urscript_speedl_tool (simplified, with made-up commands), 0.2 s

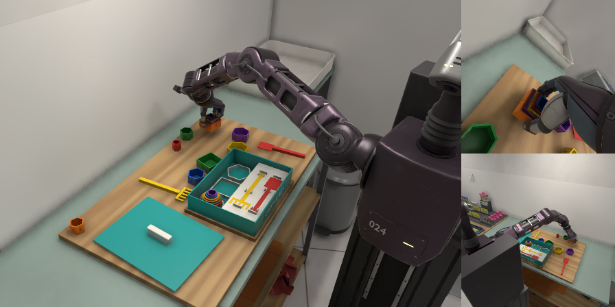R -36 703 1172, -1 100 0, 61 0 79, 49, tips 13 9 104, 20 70 105, 5 70 105, -8 33 52, -17 33 47. Base. Camera 773, 3 58 81, 100 -5 0

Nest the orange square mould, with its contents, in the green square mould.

speedl(in_tool([-0.115, -0.133, -0.080, 0.00, 0.00, 0.12]), a=5)
rq_move(148)
set_thumb([0.000, 0.000, 0.000])
set_index([0.000, 0.000, 0.000])
set_middle([0.000, 0.000, 0.000])
set_ring([0.000, 0.000, 0.000])
set_little([-0.002, 0.000, -0.006])
set_base([0.000, 0.000, 0.00])
